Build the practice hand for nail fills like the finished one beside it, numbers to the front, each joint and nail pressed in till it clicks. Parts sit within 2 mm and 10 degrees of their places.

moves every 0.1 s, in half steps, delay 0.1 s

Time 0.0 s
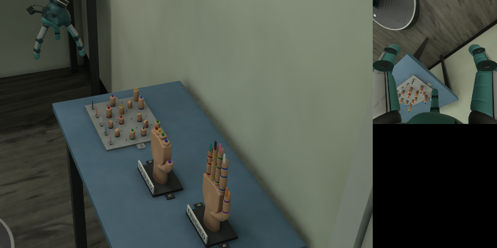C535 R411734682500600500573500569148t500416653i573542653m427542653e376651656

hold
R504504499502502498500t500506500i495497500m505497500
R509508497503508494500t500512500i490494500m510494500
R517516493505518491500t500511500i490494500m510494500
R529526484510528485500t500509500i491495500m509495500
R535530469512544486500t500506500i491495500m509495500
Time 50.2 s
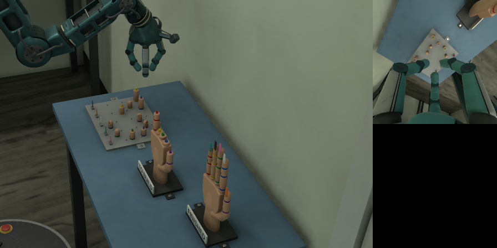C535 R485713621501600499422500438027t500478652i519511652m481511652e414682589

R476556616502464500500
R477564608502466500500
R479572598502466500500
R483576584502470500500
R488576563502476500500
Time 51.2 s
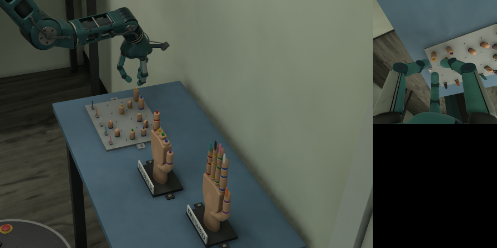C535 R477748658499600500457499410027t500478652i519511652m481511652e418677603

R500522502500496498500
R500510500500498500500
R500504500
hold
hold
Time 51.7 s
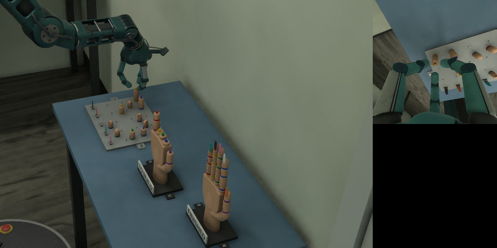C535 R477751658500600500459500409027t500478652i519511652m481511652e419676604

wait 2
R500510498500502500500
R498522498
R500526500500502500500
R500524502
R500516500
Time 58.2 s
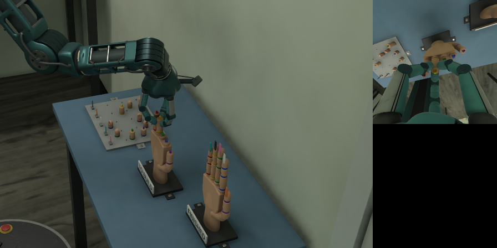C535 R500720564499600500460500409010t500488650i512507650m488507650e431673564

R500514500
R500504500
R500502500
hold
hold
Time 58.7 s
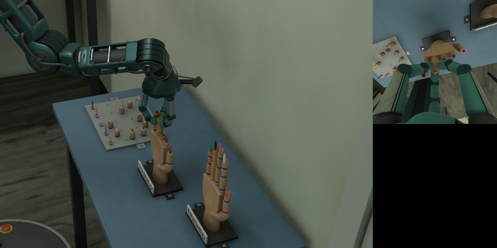C535 R500720564498600500459500409010t500488650i512507650m488507650e431673564

Rt500521487i473485480m527484480
R500500500t500501500i499500500m501500500
R500498500t500499500i501500500m499500500
R500496500t500499500
R500490500t500499499i501500499m499500499
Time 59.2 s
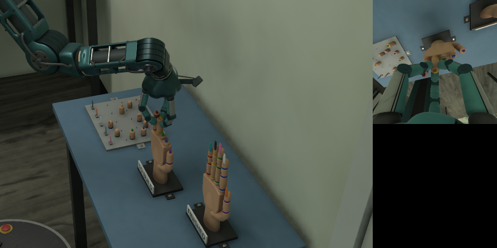C535 R500719564498600500459500409015t500485651i514508651m486508651e431673564

R500478502t500499499i501501499m499501499
R499464504t500498499
R497458508502502500500m499501500
R494464527500504500500t500497501i502501501m497502501
R490476549500504500500t500497502i503502502
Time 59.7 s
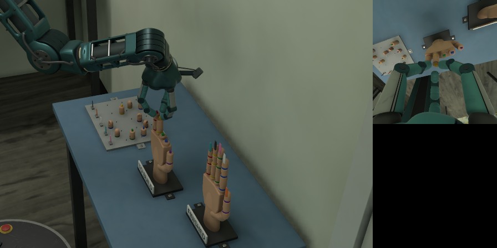C535 R499711565499600501458500409018t500483650i515509650m485509650e431673565

R485494571500506500500t500496502m497502502
R483510584500508500500i503501501
R479528596500510500500i502501501m498501501
R478542604500512500500
R475556607500512498500t500499500
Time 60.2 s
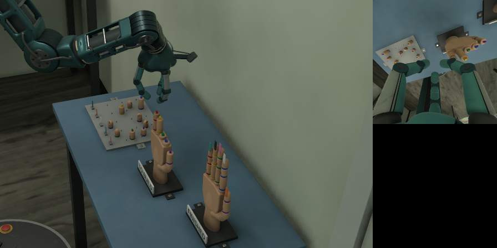C535 R494715590499600500451500413027t500478652i519511652m481511652e423678576

R477566608500514498500
R479576598500514498500
R481580586500512498500
R486576565500510498500
R491570547500508498500
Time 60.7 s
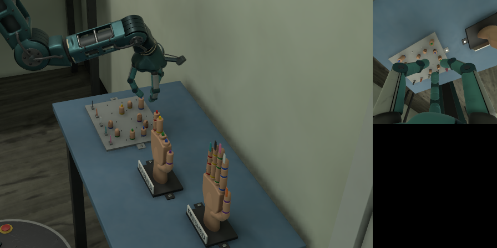C535 R488735615500600500441500419028t500478652i519511652m481511652e414682585

R493560529
R495552519500504500500
R498544512
R499534506
R500522502502502498500
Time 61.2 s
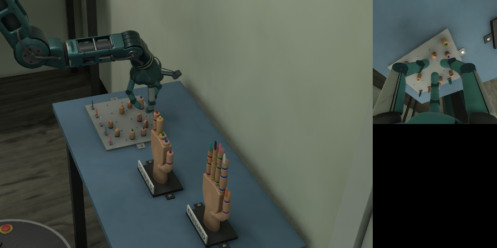C535 R487748620499600499438499421028t500478652i519511652m481511652e414682587

R500510500
hold
hold
R500502500
R500502500
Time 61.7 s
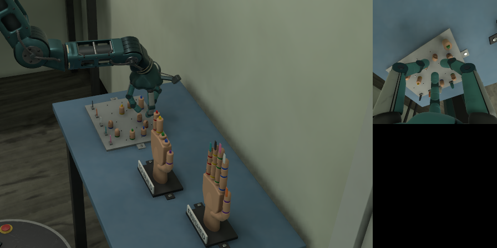C535 R487750620500600500438500422028t500478652i519511652m481511652e414682587

hold
hold
hold
R500508500
R500520500498500500500
R500530500
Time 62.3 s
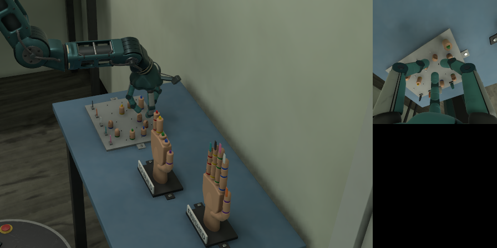C535 R487752620500600500438500422028t500478652i519511652m481511652e414682587

R500538500
R500538500
R500534500
R500522500
R500512500
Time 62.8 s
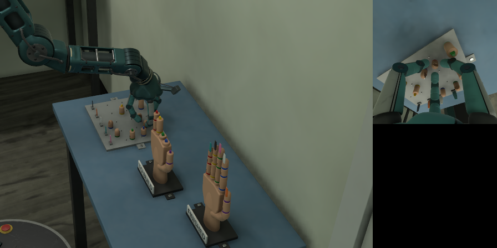C535 R487761620500600499438500422028t500478652i519511652m481511652e417681588

hold
hold
R500500500
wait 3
Rt500505500i495497500m505497500
Rt500511500i490494500m510494500
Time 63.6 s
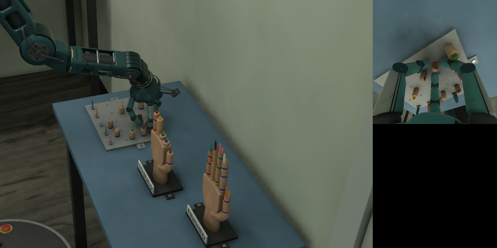C535 R487762621500600500438500422023t500480652i517510653m483510653e417681588

Rt500505498i493496497m507496497
Rt500519490i476486484m524486484
Rt500506498i491495496m508495496
Rt500521489i475485483m525486483
Rt500535475i461477462m538478463
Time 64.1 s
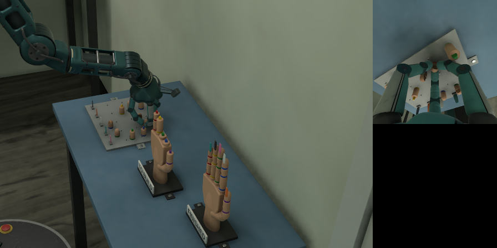C535 R487762621500600500438500422010t500486652i512507652m489506651e417681588

Rt500540467i455474448m544475450
R500494500m542475451
R500486500i456474449m541476452
R500476500500492500500i457475450m541476453
R500470498500480500500t500539468i457474450
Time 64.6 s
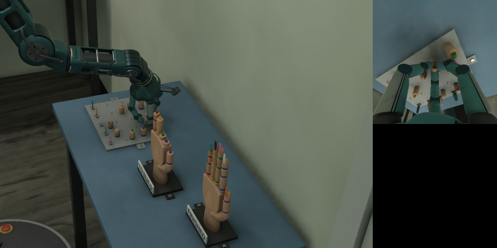C535 R487759621500600500439500420008t500487651i511506651m491505650e416681588

R501464496501466496500
R499456492502450490500
R500448486502434484500
R501444478501420478500
R502444474496412471500
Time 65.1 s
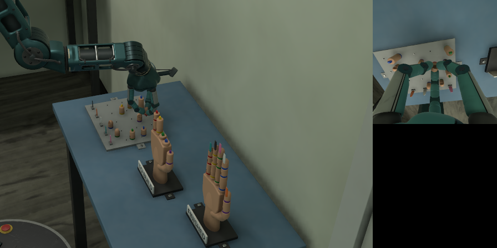C535 R488746617512599504488505401008t500487651i511506651m491505650e414682584

R503448470493412469500
R503452468487412466500
R505456468480414460500i457474450m541476454
R505460466474418460500t500539467i457474450m541476454
R503462466468420459500i457474450m541476454
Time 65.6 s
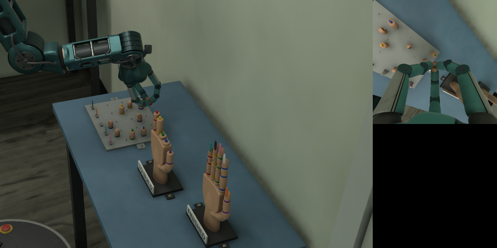C535 R490733609541591511563481425008t500487651i511506651m491505650e412683581

R504466464462422460500i457473449m541476454
R505466464456426459500i457473449m541475454
R505468464449428462500i457473449
R506468462445430465500i457473449m541475454
R508468463438432468500i457473449m541475454
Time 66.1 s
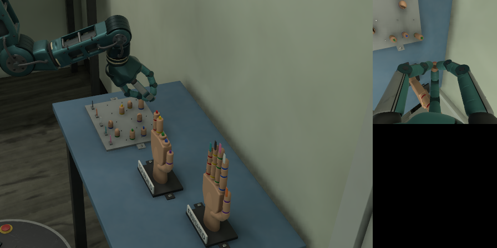C535 R491723599564576513577436498008t500487651i511506651m491505650e405686581

R508468461433436474500i457473449m541475454
R508470459432436483500i457473449m541475454
R509470457430436493500t500540467i457473449m541475454
R511470455431438503500i457473449m541475454
R513470453433438516500i457473449m541475454
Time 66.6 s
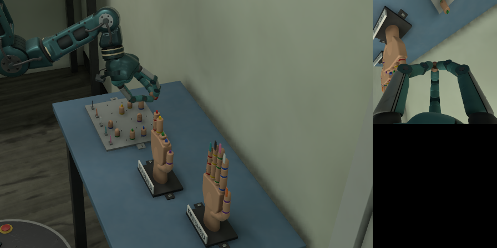C535 R494714586565576507541458581008t500487651i511506651m491505650e403686582

R513472455441440529500i457473449m541475454
R513478455449442541500i457473448m541475454
R513482457462444547500i457472448m541475454
R512484461474450549500i457472448m541475454
R509488465482456548500i457472449m541475455
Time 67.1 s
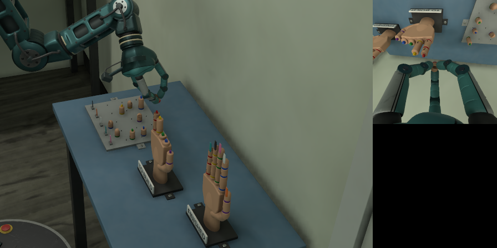C535 R497709574528596500498500600008t500487651i511506651m491505650e418681583

R509492469489464543500i457472449m540475455
R508498477495472536500t501540466i457472449m540475455
R504504484498480528500t501540466i457472448m540475455
R502506490501488518500t501540466i457472448m540475455
R501506496501494508500t501540466i458472448m540475455
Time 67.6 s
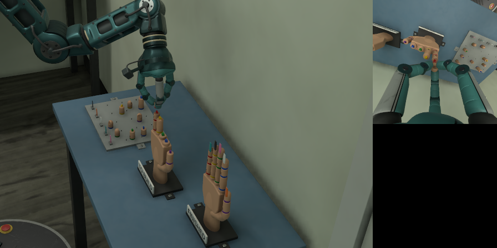C535 R497709569501600500477500597008t500487651i511506651m491505650e431674581

R500502500499496504500t501540466i458472448m540475455
Rt501540466i458472448m540475455
Rt501540466i458472449m540475456
Rt501540466i458472449m540475456
Rt501540466i458472448m540475456
Rt501540466i458472448m540475456
Rt501540466i458472448m540475456
Ri458472448m540475456
Ri458472448m540475456
R502504502498506500500t501540466i458472449m540475457
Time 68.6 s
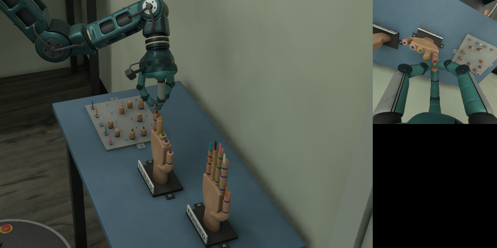C535 R497709569500600500476500597008t500487651i511506651m491505650e431674581

R501508504492516501500t501540466i458472448m540475457
R501510504491516503500t501540465i458472448m540475457
R502508502496508501500t501540465i458472448m540475457
R500506500t501540465i458472448m540475457
R498508500t501540466i458472448m540475457
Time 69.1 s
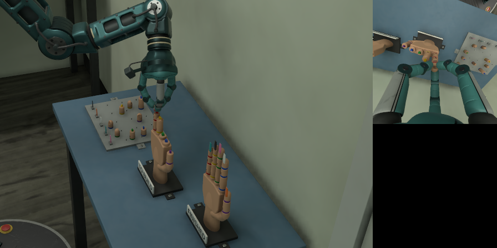C535 R498712569499600495485505599008t500487651i511506651m491505650e432673583

R500510500t501540466i458472448m540475457
R500516500t501540466i458471448m540475457
R500522500t501540466i458471448m539475458
R498528500t501540466i458471448m539475458
R498530500t501540466i458471448m539475458
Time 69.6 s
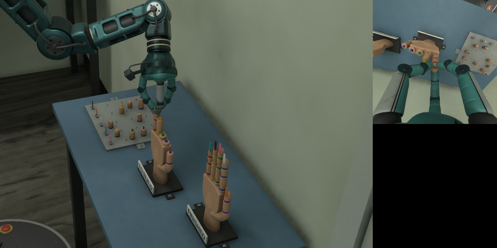C535 R497714569499600495485505599008t500487651i511506651m491505650e432673583

R500526500t500539468m542475450
R500520500
R500510500
R500504500
hold
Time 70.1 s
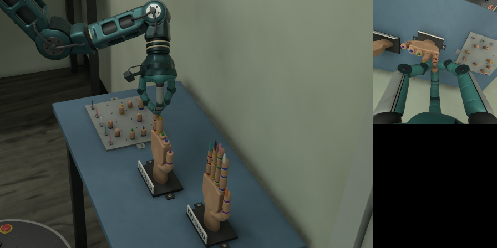C535 R497714569499600495485505599007t500487651i511506651m491505650e432673583

hold
hold
R500504500t500522487i472484479m526485480
R500502500t500501500i499500500m501500500
R500500500t500499500i501500500m499500500
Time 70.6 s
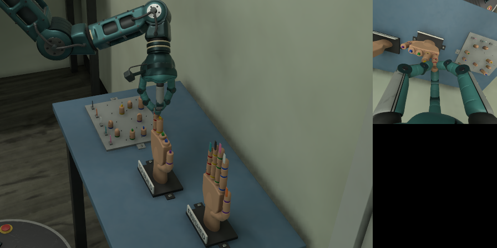C535 R497714569499600495485505599008t500486651i511506651m491505650e432673583

R500498500t500499500
R500490500t500499499i501500499m499500499
R500480502t500498499i501501499m499501499
R493470507500498500500t500498499i502501499m498501499
R484466514500494500500t500498500i503502500m497502500
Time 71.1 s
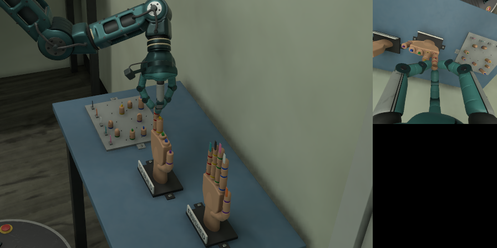C535 R497710570499600495484504599014t500483651i513508651m488507650e432673583

R471476528502488500500t500498501i504502501m496503502
R459494542502484500500t500498501m496503502
R447512553500482500500t500498501m496502502
R440524560500478500500i502501501
R433540567502470500500
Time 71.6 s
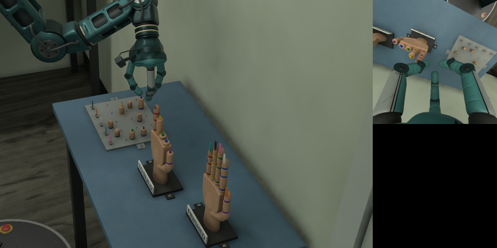C535 R485709582500600496469504595024t500480652i517510652m483510652e421679587

R426556574504464501500
R426570574504462501500
R428580572504460501500
R438586563504462501500
R447588553504466501500
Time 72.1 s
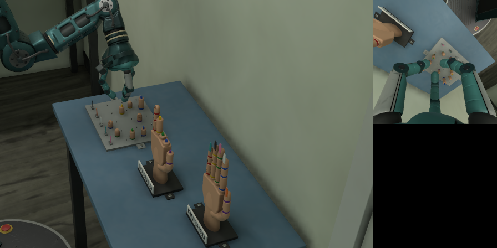C535 R466728601501600498437502578025t500480652i518511652m482510652e398687585

R461584541502472500500
R473576528502478500500
R483564518502484500500
R488552510502488500500
R493542505502490500500
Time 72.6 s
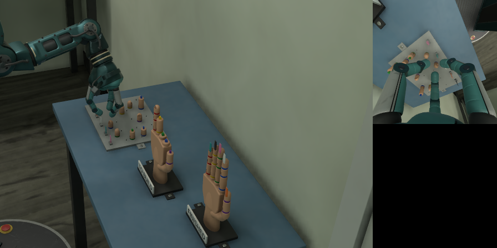C535 R458747608500600499424501565025t500480652i518511652m482510652e390688583

R496534501502492500500
R500522502
R500512500500498500500
hold
hold
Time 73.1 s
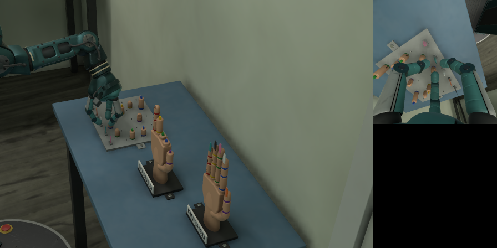C535 R458753609500600500420500560025t500480652i518511652m482510652e390688582

R500500500
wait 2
R500510500t500502500i498499500m502499500
R500520500t500503499i495497498m505497498
R500524500t500512494i484490491m516491491
R502524500t500502500i497498499m503498499
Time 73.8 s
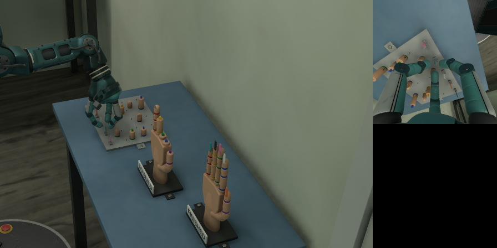C535 R458757609500600500420500560014t500484650i513507650m488507650e390688583

R502518500t500508496i489494494m511494494
R500510500t500494504i508504505m492505505
hold
R500502500t500493504i509505505m490506505
Rt500498501i504502502m496503502
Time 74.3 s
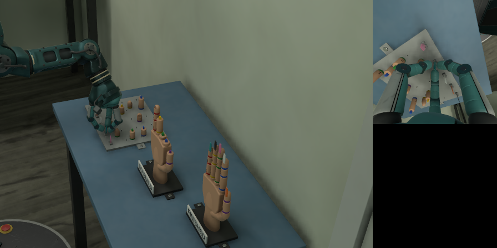C535 R458760609500600500420500560018t500482652i515509652m485509652e391688583

hold
hold
Rt500505500i495497500m505497500
hold
Rt500505500i495497500
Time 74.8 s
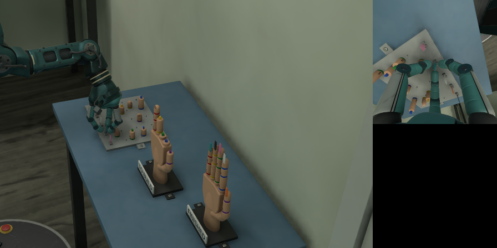C535 R458760609500600500420500560012t500486653i512507653m487507653e391688583

Rt500505500i495497500m505497500
Rt500505500i495497500m505497500
Rt500505500i495497500m505497500
Rt500506499i494497499m505497499
Rt500509495i488493492m512493493
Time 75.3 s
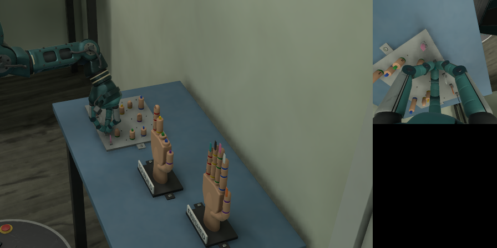C535 R458760609500600500420500560003t500491653i509505654m491505654e391688583

Rt500525483i468482472m531482473
Rt500536468i456475447m542476449
R500494500t500538465i455474440m543475444
R500484500t500533472i457475449m539477453
R500472500t500527479i461478459m535480463
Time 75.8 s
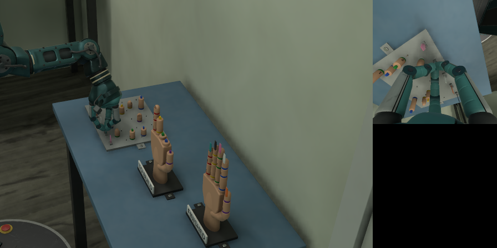C535 R458758609500600500420500561000t500494650i507504652m495503651e391688583

R500462498t500526481i463479463m533481467
R505450495i463479462m533481466
R510438489
R519426481
R529414468t500528479i461478459m535480463
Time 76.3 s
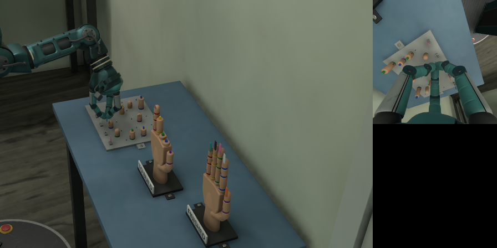C535 R461741606500600500420500560000t500494651i507504652m495503651e390688582

R541406456500500502500t500531474i458476451m538478456
R553402445t500534470i456475444m541477449
R562406437500500502500t500536468i455474441m542476446
R568414429
R568424427t500534471i456475445m540477450
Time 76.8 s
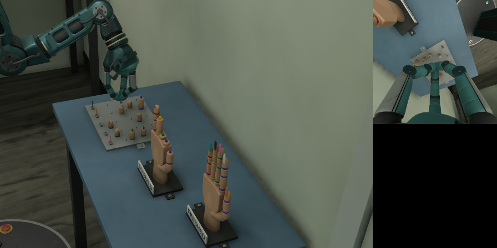C535 R475717591499600501420499560000t500494650i507504652m495503651e404686584

R566434429500500502500t500529477i459477454m537479459
R558446436t500525481i462479461m533481466
R551460445i462479461
R541472456i462479461
R534480463
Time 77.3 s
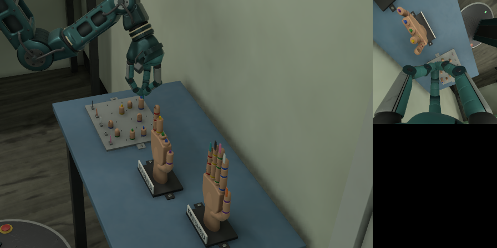C535 R491703574498600501420498560000t500494651i507504652m495503651e421680580

R529488468
R524496473t501526481i462479461
R519502483t501526481i462479461
R509504491t501526481i462480461
R503504496t501526481i462480461
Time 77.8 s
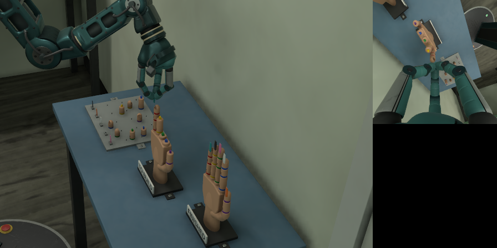C535 R496703569498600501420498560000t500494651i507504652m495503651e426677578

Rt501526481i461480460
Ri461480460
Ri461480460
Ri461480460
Ri461480460
Rt501525482i461480460
Rt501525482i461480460
Rt501525482i461480460
R500502500500502500500t501525482i461480460
R500506500498506498500t501525482i461480460
